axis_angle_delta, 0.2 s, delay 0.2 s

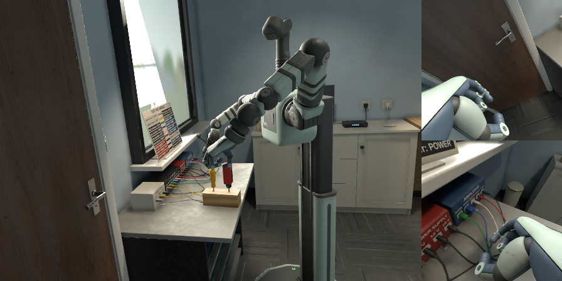R 338 -610 133, 60 -8 -80, -44 -86 -25, 12, tips 15 22 91, 14 57 92, 5 37 62, -9 34 56. L 478 381 406, -3 -17 -99, -99 16 0, 13, tips 14 -21 91, 14 -58 92, 6 -37 62, -8 -34 56. Base. Camera 700 1271 739, -22 -94 -25, -97 24 -8

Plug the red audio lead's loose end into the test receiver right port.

right position: -3.9 0.3 6.6; rotation: 0.30 -0.95 0.05 6.9; gripper: 3.4; thumb: -0.2 -1.6 0.3; index: -0.2 1.6 0.2; middle: 0.0 0.0 -0.1; ring: 0.0 0.0 0.0
left position: -0.1 0.0 0.0; gripper: 1.4; thumb: 0.0 0.0 0.0; index: 0.0 0.0 0.0; middle: 0.0 0.1 -0.1; ring: -0.1 0.0 0.1
base: 0.0 0.0 0.0
